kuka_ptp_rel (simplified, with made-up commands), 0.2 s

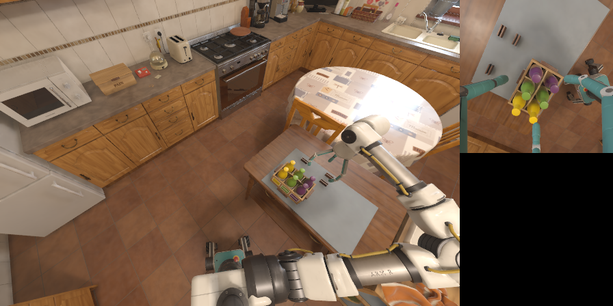R joints 13 120 6 106 124 -94 -107, 428 -520 301, 0 4 -100, -56 83 3, 117, tips 0 -65 200, 56 32 200, -56 32 200. Torso joints 269. Base. Camera 138 -19 981, 54 -6 -84, -13 -99 -1

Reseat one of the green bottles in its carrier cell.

PTP_REL {A1 0.10, A2 0.01, A3 0.02, A4 -0.09, A5 0.03, A6 -0.17, A7 -0.06}
GRIP(119.7)
